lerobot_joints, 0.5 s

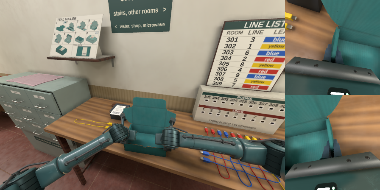R joints 66 35 -87 112 32 -86 87, 502 -126 860, 59 -11 -80, -16 -99 2, 9. L joints 45 26 -60 99 21 -74 51, 559 77 845, 64 -11 -76, -17 -98 0, 9. Torso joints 377. Base. Head 0 27. Camera 119 0 1335, 89 0 -45, 0 -100 0
{"right_j1.pos": 66.4, "right_j2.pos": 34.9, "right_j3.pos": -86.8, "right_j4.pos": 111.6, "right_j5.pos": 31.6, "right_j6.pos": -86.5, "right_j7.pos": 87.2, "right_grip.pos": 8, "left_j1.pos": 45.5, "left_j2.pos": 25.6, "left_j3.pos": -60.5, "left_j4.pos": 99.2, "left_j5.pos": 20.7, "left_j6.pos": -74.3, "left_j7.pos": 50.6, "left_grip.pos": 8, "t1.pos": 377.5, "forward.pos": 0.0, "left.pos": 0.0, "turn_left.pos": 0.0, "pan.pos": -0.1, "tilt.pos": 27.0}

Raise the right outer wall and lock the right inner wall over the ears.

{"right_j1.pos": 66.3, "right_j2.pos": 34.8, "right_j3.pos": -87.1, "right_j4.pos": 111.0, "right_j5.pos": 31.7, "right_j6.pos": -86.9, "right_j7.pos": 86.6, "right_grip.pos": 22, "left_j1.pos": 44.8, "left_j2.pos": 26.0, "left_j3.pos": -60.9, "left_j4.pos": 98.7, "left_j5.pos": 19.6, "left_j6.pos": -73.2, "left_j7.pos": 50.6, "left_grip.pos": 0, "t1.pos": 376.9, "forward.pos": 0.0, "left.pos": 0.0, "turn_left.pos": 0.0, "pan.pos": -0.1, "tilt.pos": 27.0}
